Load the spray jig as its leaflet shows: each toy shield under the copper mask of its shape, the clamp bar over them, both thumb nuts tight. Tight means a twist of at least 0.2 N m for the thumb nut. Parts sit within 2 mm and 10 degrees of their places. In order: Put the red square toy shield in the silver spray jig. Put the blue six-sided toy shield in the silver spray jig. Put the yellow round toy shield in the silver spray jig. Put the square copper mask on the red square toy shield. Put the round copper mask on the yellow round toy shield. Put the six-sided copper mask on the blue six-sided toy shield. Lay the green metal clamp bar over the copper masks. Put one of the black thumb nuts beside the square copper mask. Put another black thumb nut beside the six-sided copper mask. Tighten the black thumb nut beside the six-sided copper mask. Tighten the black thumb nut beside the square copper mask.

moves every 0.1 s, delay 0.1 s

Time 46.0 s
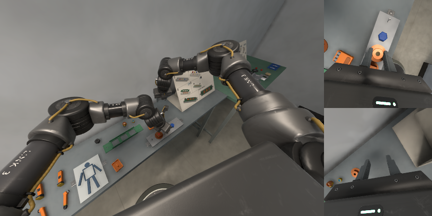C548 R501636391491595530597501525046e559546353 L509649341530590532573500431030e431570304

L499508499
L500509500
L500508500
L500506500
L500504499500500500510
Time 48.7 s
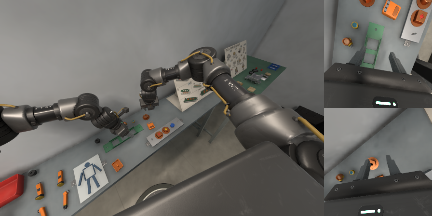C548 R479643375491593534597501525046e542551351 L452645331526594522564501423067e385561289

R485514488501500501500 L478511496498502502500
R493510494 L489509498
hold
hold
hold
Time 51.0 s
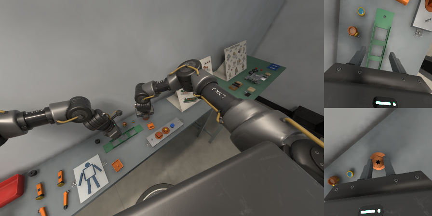C548 R473657371491593535597500525030e531561348 L443649330524595519562500421067e379562284

R511468495500495500500
R522467489500492500500
R535475485500491500500
R545488481499490500500
R550497479499490500500e551491506
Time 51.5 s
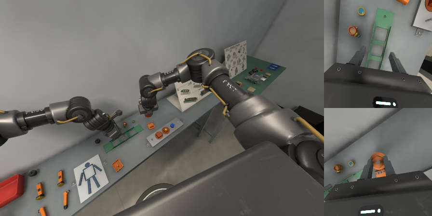C548 R481644367488593535594500534030e543551351 L443649330524595519562500421067e379562284

R550499478500490500500
R550500477500490499500
R549500478500490499500 L500499500
R546503479499490500500
R541507482499490500500
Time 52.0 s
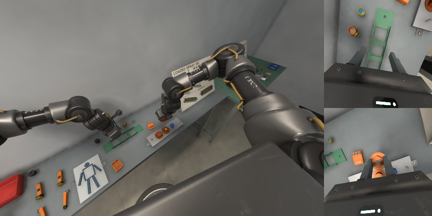C548 R506642356482593532586499550030e568548353 L443648330524595519562500421067e379562284

R529514487500492500500
R517517492500494500500
R506513496500496500500
hold
R500500500
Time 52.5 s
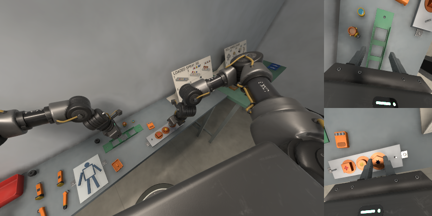C548 R518648350478593529579500561030e585554350 L443648330524595519562500421067e379562284

hold
hold
R501501500500501500500 L500507500
R501503501 L500515501500501500500
R501507500 L500519500
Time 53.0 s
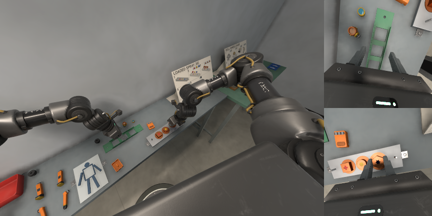C548 R519648350478593529579500561030e585555350 L443649330524595519562500421067e379563284

R500508500 L500517500
R500509500 L500513500
R500509500 L500508500500500500460
R500507500 L500504500500500500460
R500504500500500501510 L500501499500500500460
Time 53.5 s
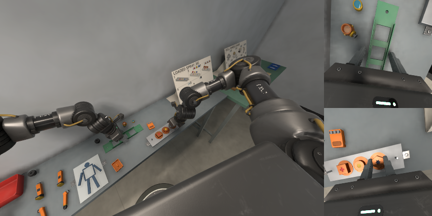C548 R519652350478593529579500561030e585558350 L443656330524595519561500421065e380568284

R500501500500500501508 L500500500500500500460
L500500500500500500490
L500500500500500500490
L500500500500500500490
hold
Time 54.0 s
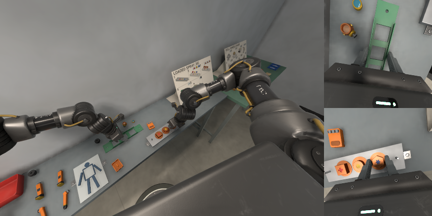C548 R519653350477593529579500561038e586559349 L443657330524595519561500421054e380568284

hold
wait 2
R499489501500499499500e496488502
R495477502499497499500e495478503
R484466508499492499500e492472502
R474462514499486499500e490471502 L500498499
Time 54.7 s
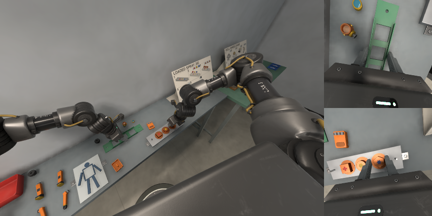C548 R518648351477593528578500563038e585555350 L443657330524595519561500421054e380568284

R465463520499483499500e482472503 L500489500
R459467523499482499505e477474503 L503477501
R457471524500483499500 L513468502
R457470525500483499500 L527465504
R458470525499483499500 L542474507
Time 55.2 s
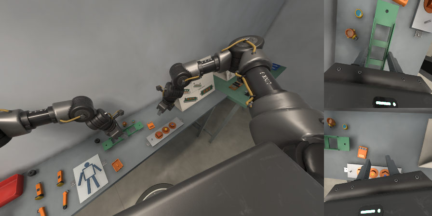C548 R499630362472594519556499583043e576541351 L447647331524595519561500421054e381563285

R458471524499483499500 L552488508e540491527
R459473524500482500500 L557497509
R462475521500482499500 L557499510
R470480516499483499500 L556500508
R477483512500484499500 L557499509
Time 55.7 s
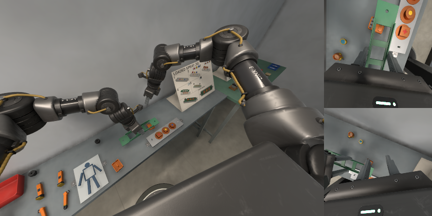C548 R478618373470595509528500596043e558534351 L473643335524595518561500421054e400560297

R488491507500490500500 L558499509
L556499509
L554501508
L548504507
L535511505
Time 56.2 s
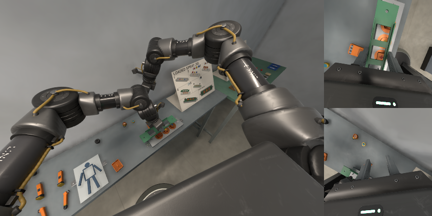C548 R474614376469595505516500599043e551532350 L501644339524595519561500421054e427561305

L522515503
R499499500 L509511501
hold
L500500500
R500500499
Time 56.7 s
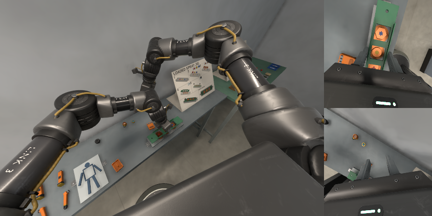C548 R474614376469595505517500599043e551532350 L509648341524595519561500421054e438565305

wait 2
L499500500
L498500501500501500500
L498501501
L499503500
L500506499
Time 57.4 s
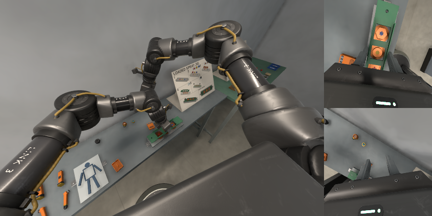C548 R474614376469595505517500599043e551532350 L509649341524595519560500420054e438565305

L500509499
L500510500
L500510500500500499500
L500506500
L500504500
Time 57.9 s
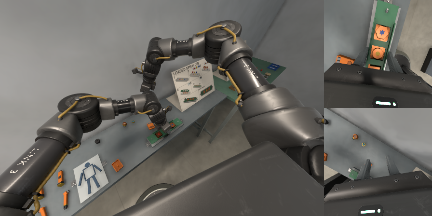C548 R474614376469595505517500599043e551532350 L509653341525595518561500420054e438568305

hold
hold
hold
L500501500499500501510
hold
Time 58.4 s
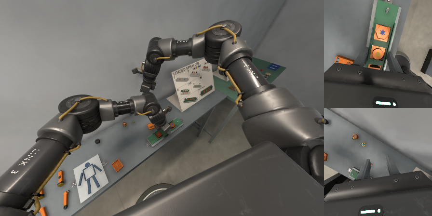C548 R474614376469595505517500599043e551532350 L509654341525595519561500420054e438569305

hold
L500500499
hold
hold
hold
hold
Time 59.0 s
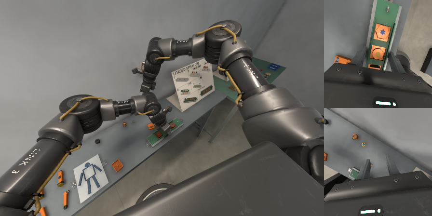C548 R474614376469595505517500599043e551532350 L509654341524595518561500421064e439569305

L500498500
L498489499
L493479497
L478475493501499500500
L463478488502498500500
L452487483
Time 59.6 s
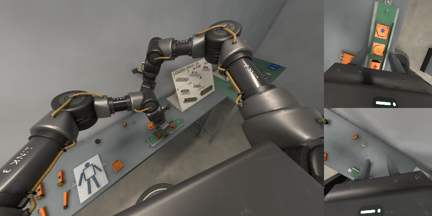C548 R474614376469595505517500599043e551532350 L505647339524595519561500421064e433564305

L447495481501498500479
L445500480501498500500
L446501480501498500500
L445501480501498500500e448495480
R498500499 L446501480501498501500e449496477
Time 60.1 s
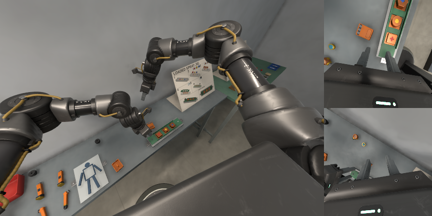C548 R474614376469595505517500599043e551532350 L479644330524594523564503423042e406562300

R491504493500499501500 L445500480501498501500e449497473
R481507486501499502500 L447500480500498500500
R470514476500499503500 L446501480501498500500
R462516471500500503500 L445500481501498500500
R457518467500500503500 L445500480501498501500
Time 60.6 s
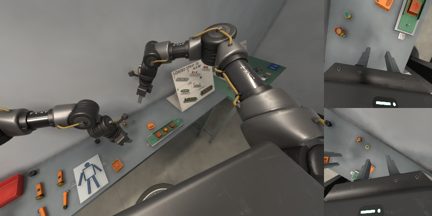C548 R467617371467594505516500599043e547534350 L452644321522594526567504426043e380561285

R455519466501499503500 L445500480501498501500
R455519465501499503500 L446500480501498500500
R456518465501500503500 L447500481501498500500e465496450
R456518465500500503500 L446500481501498500500e467493447
R456519466500499503500 L445500481501498500500e471494445
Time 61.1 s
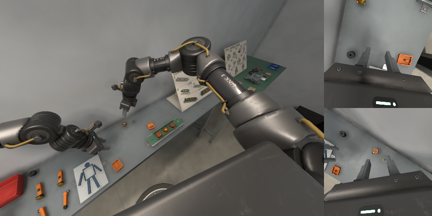C548 R445626354463593505515500599043e530543347 L424644311521594528569506428043e359560262

R456519466501499503500 L446500480501498500500e475499443
R456519466501500503500 L447500480502498501500e480498445
R456518466501500503500 L446500480502498501500
R457519467500499503500 L446500481501498501500
R458518468501499504500 L445500481501498500500
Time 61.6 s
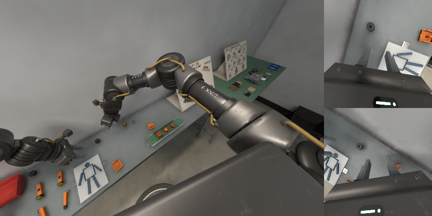C548 R422636337458591506514500599043e509552338 L397644301519593532571509431043e347558234

R462517471 L446500481501498500500
R470516476501500503500 L446500480502498500500
R479514483 L446499480502498501500
R489510491500500502500 L445500480501498501500
L447500482501498501500
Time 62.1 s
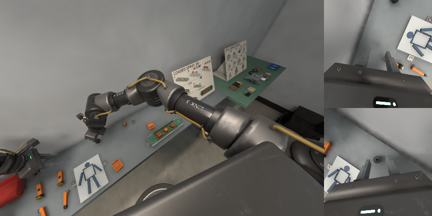C548 R405645324454589506513500599043e495561326 L369644291518592535574511433043e345557211

L450501483501497500500
L455501484501497500500
L464505487501498501500
L474508490501499501500
L487507495
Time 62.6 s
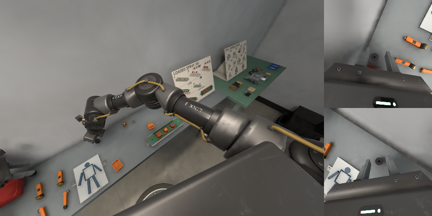C548 R404646323454588506513500599043e494562325 L345645283516591537576512436043e345557201

hold
L500500500
hold
hold
R500507500 L501507500500499500500
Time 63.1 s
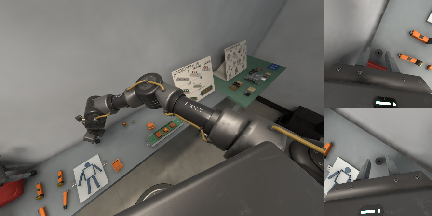C548 R404646323453588506513500599043e494562325 L341646281516591538576513437043e345558200

R500515500 L502514499
R500519500 L502517499e500501504
R501518499 L501516499
R501513500 L500512500
R501509499501500500460 L501508499500500501460
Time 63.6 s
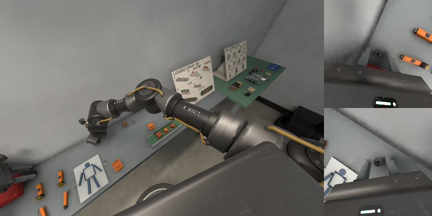C548 R404653323454588506513500599043e493567323 L342654281516591538577513437043e345559202

R500504500501500500460 L500503500500500501460
R500501500500500500460 L500501500500500500460
R500500501500500500468 L500500500500500500467
hold
R501500500
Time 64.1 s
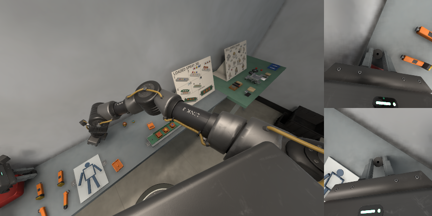C548 R404655323454588506513500599027e493568323 L342655281515591538577513437027e345559203

hold
hold
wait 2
R501488500 L501489500
R504475501 L503477501500499500500
R516466505500499500500e516472520 L514466504500498499500
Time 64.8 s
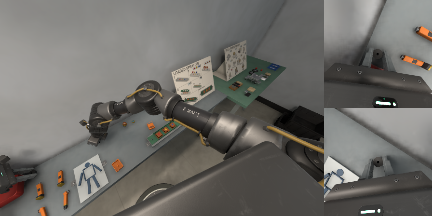C548 R404654323454588506513500599027e493567323 L342654281515591538577513437027e345559202

R531467507499498500500e528469529 L527465507500497499500
R545477512499498500500e540475535 L541475512499496499500
R554489515499498500500e548486536 L551488516499496499500
R558498516500497500500 L556498517499496498500
R558500517 L555500516500496498500
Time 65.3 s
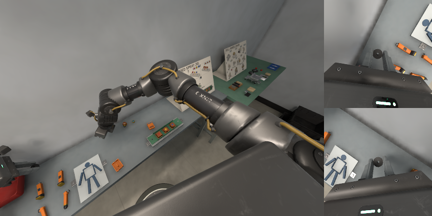C548 R420641327453588505511500599027e508556338 L356641285514591538580512442027e345556201

R558501516499498499500 L555500515500497498500
R558500515499498499500 L555498515500497499500
R559500515500497500500 L556499516499496499500
R559500516500498500500 L556500516499496499500e503502549
R558500516499498500500e557494511 L555500516499497498500e506499553
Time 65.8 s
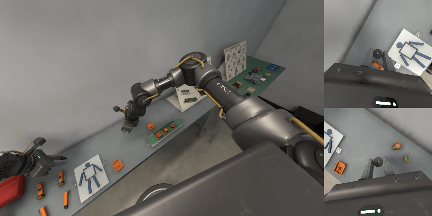C548 R450641335453588504507499600027e536554350 L385641293514591538584510447027e345559217

R558500516499498499500 L555499516499497498500e511501558
R558499515500498500500 L555499516499496498500e516503562
R558499516500498500500 L556499516499496499500e523502568
R558500516500498500500 L555499516500496499500e529499568
R558500516500498499500 L556499516500496499500e536498569
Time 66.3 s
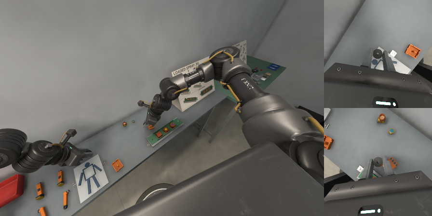C548 R479640343453588502503500600027e566551353 L412640301514592538588506453027e351558247

R557499515500498500500 L554500515499496499500
R557498515500498500500 L556499515499496499500
R558501515499498500500 L555500515499496499500
R558499516500498500500 L556499516500496499500
R555500515500498499500e547497478 L555499516500496499500
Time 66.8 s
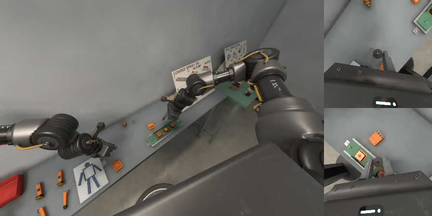C548 R508639350453588500500500600027e596550346 L440640309513592538591504459027e373557280

R551500514500498499500e539494479 L555499516500496499500
R541499511500498500500 L555499516499496499500
R531499508500498500500 L554499515499496499500e561493529
R517500505 L552499514499496498500e559484525
R506500502 L546499513500496499500e554485518
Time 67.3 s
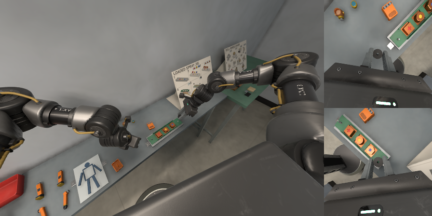C548 R531639357453588499496500600027e615549336 L468640317512592537594502465027e404555299

L538499511500496498500e541493512
L529499508500496498500
L515501504
L505500501
hold
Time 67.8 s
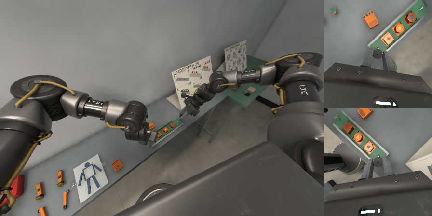C548 R533639357453588498496500600027e616549335 L486640322511592538596500471027e423552305

hold
hold
hold
R494504500 L502500505502500506500
R489508500 L504502509504500512500e540487504
R489513500 L504509508504500510500e538492504
